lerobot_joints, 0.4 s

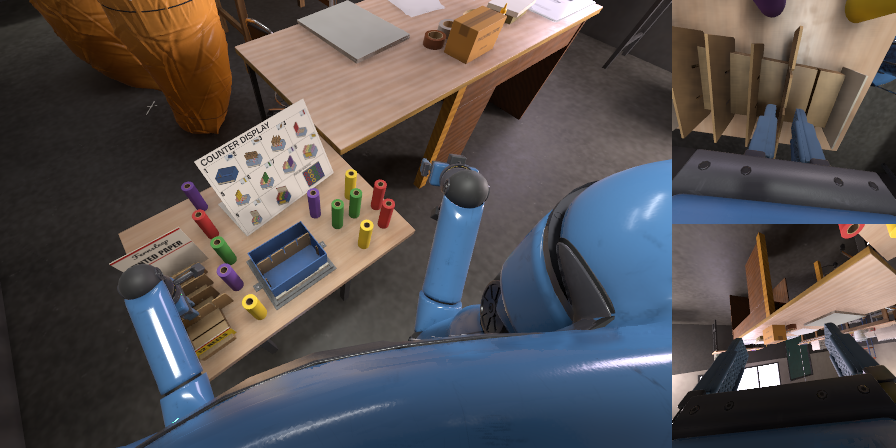R joints 31 -3 133 0 -78 0, 475 -458 1190, 68 -42 -60, 52 85 0, 94. L joints 11 -3 108 0 -106 95, 410 282 971, 0 0 -100, -96 -29 0, 22. Torso joints 845. Base. Camera 94 -23 1755, 48 -17 -86, -34 -94 0
{"right_j1.pos": 31.4, "right_j2.pos": -2.8, "right_j3.pos": 133.5, "right_j4.pos": -0.3, "right_j5.pos": -77.5, "right_j6.pos": 0.0, "right_grip.pos": 100, "left_j1.pos": 11.4, "left_j2.pos": -2.6, "left_j3.pos": 108.1, "left_j4.pos": 0.1, "left_j5.pos": -105.6, "left_j6.pos": 95.5, "left_grip.pos": 23, "t1.pos": 845.0, "forward.pos": 0.0, "left.pos": 0.0, "turn_left.pos": 0.0}

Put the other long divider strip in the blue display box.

{"right_j1.pos": 31.3, "right_j2.pos": -2.7, "right_j3.pos": 133.4, "right_j4.pos": -0.3, "right_j5.pos": -77.5, "right_j6.pos": 0.0, "right_grip.pos": 100, "left_j1.pos": 11.3, "left_j2.pos": -2.9, "left_j3.pos": 104.9, "left_j4.pos": 0.1, "left_j5.pos": -102.0, "left_j6.pos": 95.6, "left_grip.pos": 23, "t1.pos": 845.0, "forward.pos": -0.1, "left.pos": 0.1, "turn_left.pos": 0.0}
